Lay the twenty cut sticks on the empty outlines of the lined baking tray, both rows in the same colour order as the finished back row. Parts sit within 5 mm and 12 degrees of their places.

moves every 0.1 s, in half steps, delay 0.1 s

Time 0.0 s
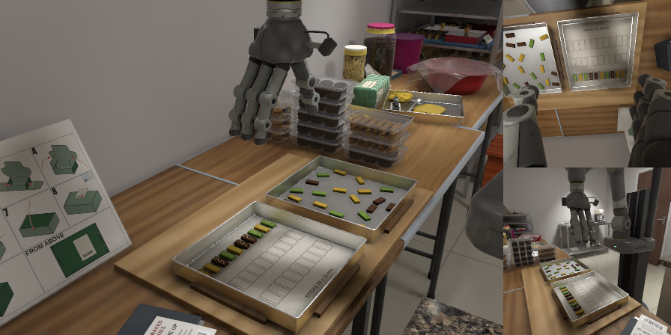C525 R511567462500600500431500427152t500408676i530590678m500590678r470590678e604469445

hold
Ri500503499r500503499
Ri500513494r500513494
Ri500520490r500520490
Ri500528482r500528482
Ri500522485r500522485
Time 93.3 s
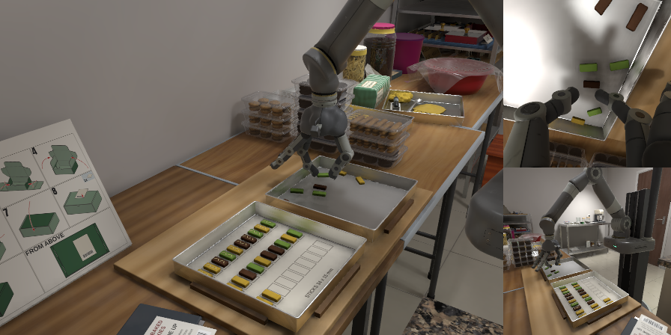C525 R542627530504600499408504539025t500475676i530622659m500523678r470623659e582488473

hold
hold
hold
R501518498t500505500i500503498m500496500r500502498
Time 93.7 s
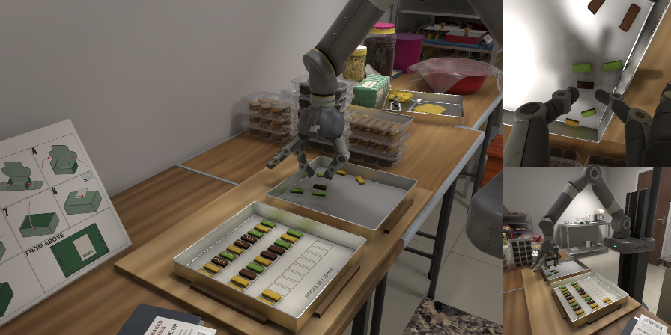C525 R540628531501600499407501538025t500475676i530622659m500523678r470623659e582489475

R503536499m500495500
R502534501t500505500
R500520500t500505500m500495500
R500508500t500501500m500499500
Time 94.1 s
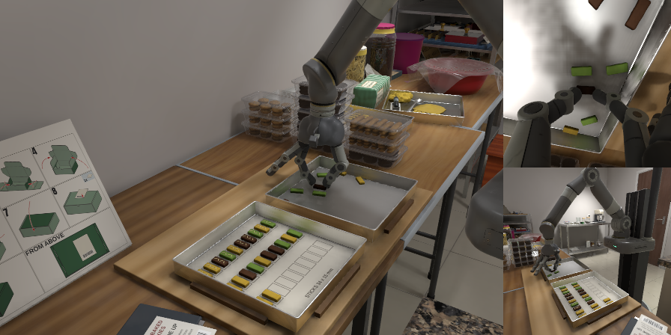C525 R541634531501600499407501538016t500479676i530624657m500519678r470622659e580491477

Rt500504499i500497502m500494498r500501499
Rt500506498i500493506m500491497r500496503
Ri500493506r500492506
Ri500492506r500492506
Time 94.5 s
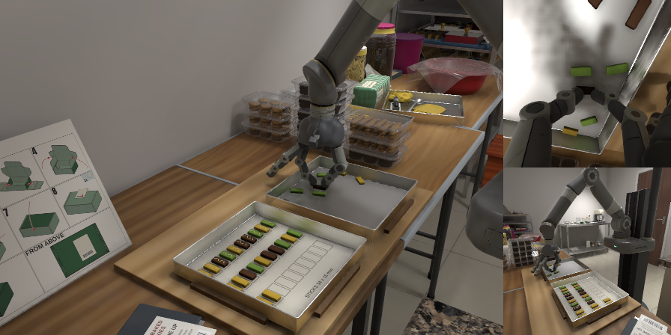C525 R540634531501600500407501538011t500482675i530620660m500516677r470618663e580492478

R501502498i500492506r500495504
R501498498i500492506r500498501
R500492500i500492505
R500480500i500492505
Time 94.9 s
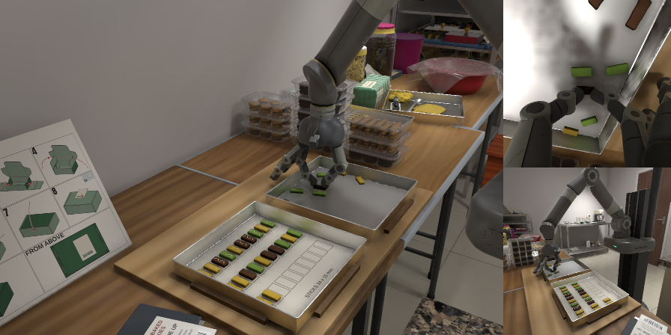C525 R541634530501600499407501538009t500483675i530611667m500515677r470607671e580491478

R500470500i500492505r500502498
R500480500i500492505
R500494500i500492504
hold
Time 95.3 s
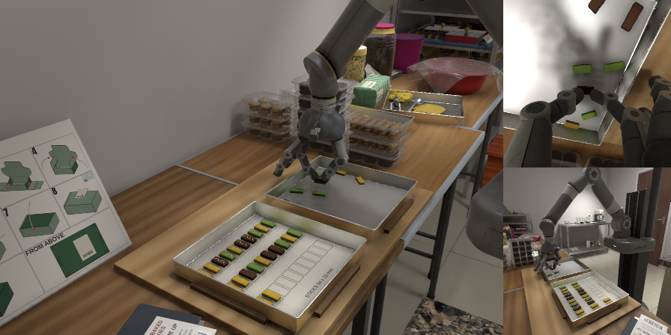C525 R541629530501600500407501538008t500483675i530602673m500514677r470602674e581489476

Ri500495502
R499498497
R496486485
R490472467500502500500
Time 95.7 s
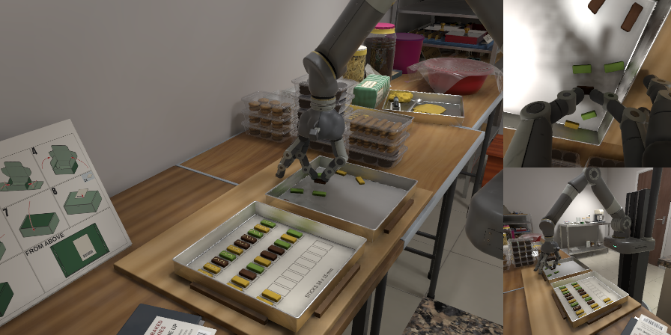C525 R540629530501600499407501538008t500483675i530596676m500514677r470602674e581489476

R482460437500504500500
R472456411500506500500
R465468388500506500500
R461486375501508498500
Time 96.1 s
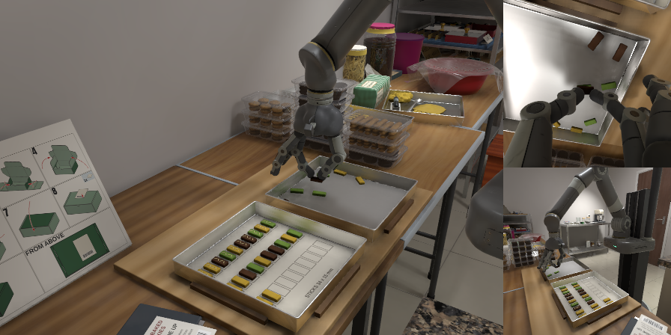C525 R535620514500600500409500541008t500483675i530596676m500514677r470602674e584483466

R461498371499508497500
R461500371498508499500
R461500371498510499500e492492439
R459500370498510499500e490496439
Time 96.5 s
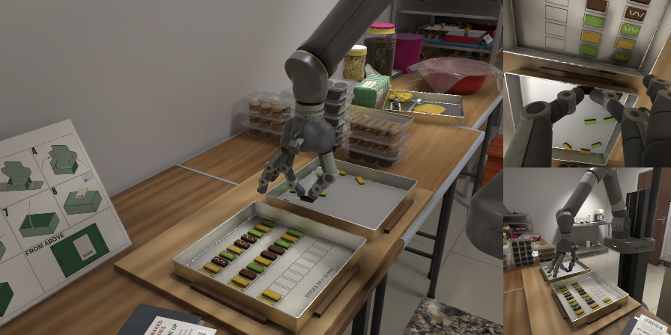C525 R527620486501600500412501547008t500483675i530596676m500514677r470602674e584479452

R459500370498508499500
R459500370498508499500
R459500370499508502500
R460504373499508502500
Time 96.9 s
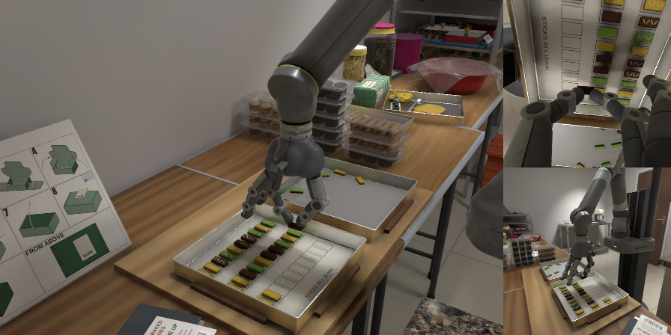C525 R518620457502600500415502553008t500483675i530596676m500514677r470602674e582478439

R464518383498506499500
R470532401498506499500
R477546428
R488550458499502502500
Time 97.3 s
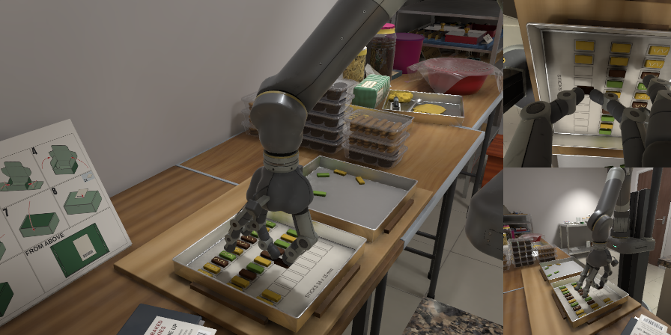C525 R510625433502600499418502557008t500483675i530596676m500514677r470602674e576482429

R495540482
R499526497
R500516500
R501512503
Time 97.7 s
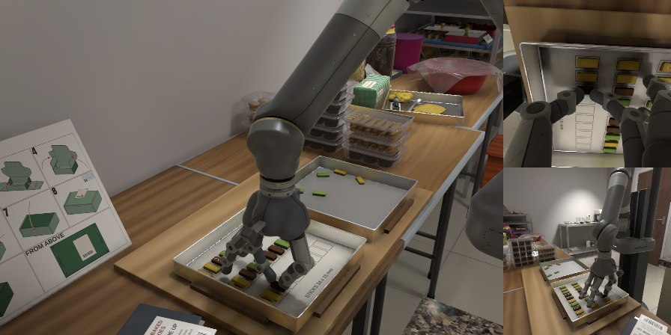C525 R509633430502600499418502558008t500483675i530596676m500514677r470602674e570486426

hold
hold
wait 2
R500502500t500503499i500502499m500496498r500503498
Rt500498500i500513493m500501500r500513491
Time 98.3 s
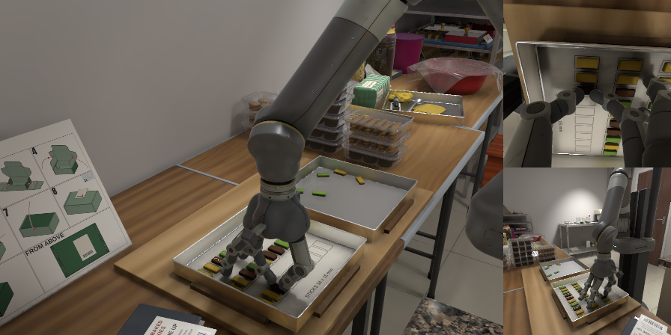C525 R509634430501600499418502557008t500483675i530596676m500514677r470602674e570487426

R500496500t500493501i500523486m500507501r500520485
R501484503t500491500i500521487m500509501r500519486
R506460516t500492501i500516489m500508501r500513490
R513442539i500510492
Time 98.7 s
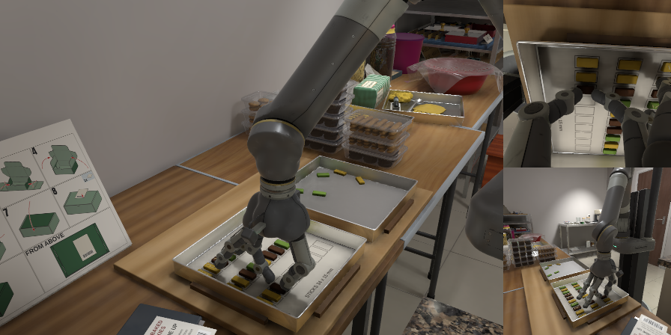C525 R509632430501600499418502557017t500479676i530615665m500519678r470613667e571486426

R524440574500498500500t500498500r500505496
R532452604500496500500m500501500r500505496
R538474622500496500500r500505496
R541492628501496498500i500502498r500505496
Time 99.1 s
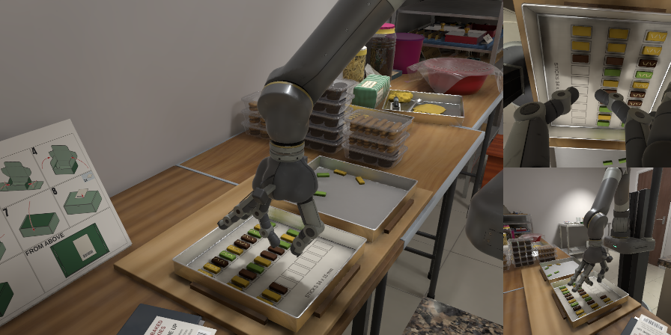C525 R514621445501600499417501556025t500474676i530623658m500523678r470618663e580479433

R542500631501494498500r500505495
R541500630500494500500e505500548
R542500631500494500500r500504496
R542502631
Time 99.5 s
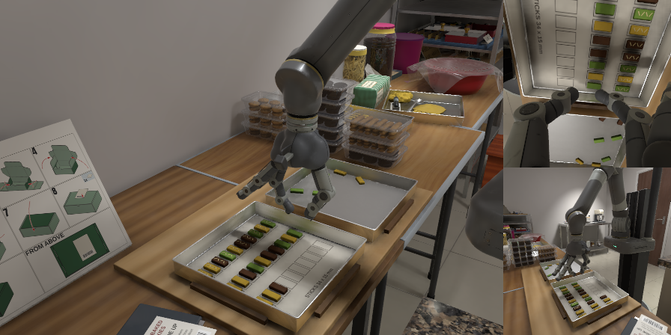C525 R523619473501600499415501553026t500474676i530623659m500523678r470621660e583478445

R542506631502496501500
R541510628502494501500
R539524623r500505496
R535536614503498499500
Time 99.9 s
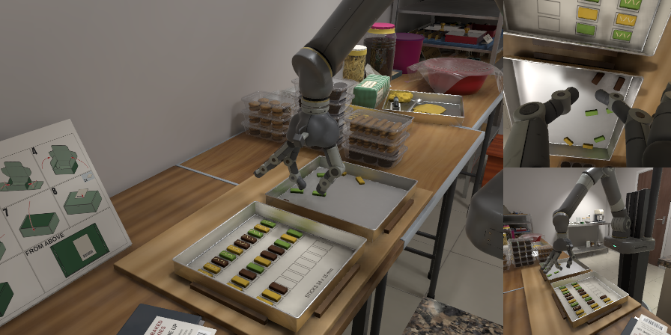C525 R533621502501600499413501549026t500474676i530623659m500523678r470621660e584480458

R526534584503498499500
R517522551502498501500r500501499
R508510521
hold
